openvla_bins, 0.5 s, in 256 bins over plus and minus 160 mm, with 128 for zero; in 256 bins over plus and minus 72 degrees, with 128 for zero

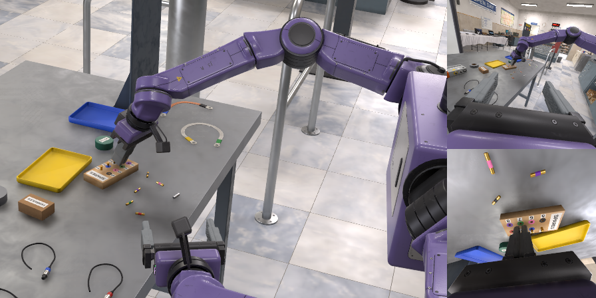R -238 19 1718, -43 65 63, -55 36 -75, 4. L -73 132 1208, -18 -42 89, 98 -2 19, 94. Camera 894, 9 -88 -48

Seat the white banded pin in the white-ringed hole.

128 125 125 125 130 124 0 128 128 128 128 128 128 255
